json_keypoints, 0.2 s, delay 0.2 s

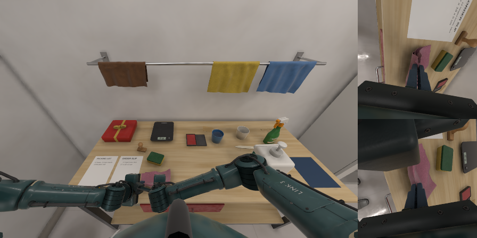R 374 96 821, 54 17 -82, 84 0 55, 2. L 379 181 817, 55 -15 -82, 83 0 55, 4. Base. Head 0 38. Camera 116 0 1428, 79 0 -62, 0 -100 0
{"right": {"points": [308.9, 76.3, 919.6, 364.6, 96.1, 814.6, 383.2, 96.1, 826.8]}, "left": {"points": [313.7, 198.6, 916.4, 389.2, 180.8, 824.1, 369.2, 180.9, 810.9]}, "base": [0.0, 0.0, 0.000], "head": [-0.001, 0.663]}

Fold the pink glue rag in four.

{"right": {"points": [282.1, 76.2, 899.2, 342.2, 96.1, 796.7, 361.3, 96.1, 810.5]}, "left": {"points": [286.8, 198.7, 895.5, 366.8, 180.9, 807.0, 347.0, 181.0, 792.5]}}
